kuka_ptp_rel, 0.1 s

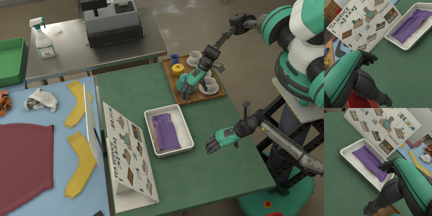R joints 27 63 -36 127 47 -67 38, 431 -191 184, -2 6 -100, 97 26 -1, 96, tips 15 -12 123, 21 105 125, 4 106 125, -13 107 122, -28 105 102. L joints 37 59 -49 131 40 -72 48, 415 139 185, -1 -4 -100, -97 26 0, 96, tips 15 12 123, 21 -106 124, 4 -106 126, -13 -107 122, -28 -104 102. Torso joints 343. Base. Camera 759 861 1282, -10 -67 -73, -97 22 -7

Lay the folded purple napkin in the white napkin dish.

END
